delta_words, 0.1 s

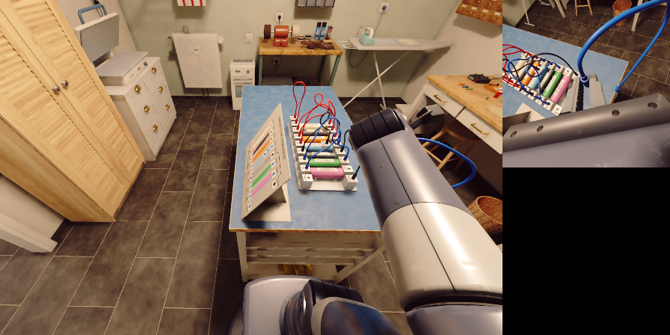R 334 328 340, 62 63 47, 61 -1 -79, 13. Base. Camera 692, 0 74 68, 100 0 0

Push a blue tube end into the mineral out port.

R right 3 up 1 away 4 tipaway 1 ccw 1 tipright 1 close 13 B500500500
